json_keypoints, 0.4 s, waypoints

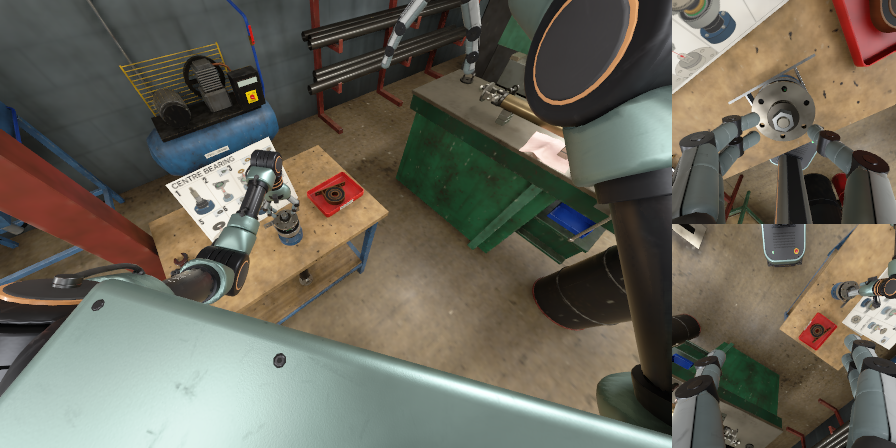R 622 -28 674, 0 0 -100, 0 100 0, 126, tips 0 -75 146, 12 74 147, -12 74 147. L 551 328 179, 0 0 -100, 33 -95 0, 52, tips 0 35 145, 12 -34 146, -12 -34 147. Base. Camera 123 18 857, 52 13 -84, 24 -97 0
{"right": {"points": [622.5, -28.1, 794.3, 622.1, -101.4, 674.4, 622.1, 44.7, 674.1], "thumb": [0.0, -74.9, 145.6], "index": [11.5, 73.6, 146.7], "middle": [-11.5, 73.6, 146.7]}, "left": {"points": [551.1, 328.4, 299.5, 562.3, 293.8, 179.6, 538.8, 361.9, 179.4], "thumb": [0.0, 34.8, 145.3], "index": [11.5, -34.2, 146.5], "middle": [-11.5, -34.5, 146.7]}, "base": [0.0, 0.0, 0.000]}

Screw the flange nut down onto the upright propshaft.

{"right": {"points": [622.5, -27.9, 794.4, 622.3, -101.1, 674.5, 622.3, 45.0, 674.3]}, "left": {"points": [551.6, 329.3, 293.9, 562.0, 303.8, 174.0, 539.9, 353.2, 173.8], "thumb": [0.0, 22.8, 145.3], "index": [11.5, -22.2, 146.4], "middle": [-11.5, -22.4, 146.6]}, "base": [0.3, -0.2, 0.000]}
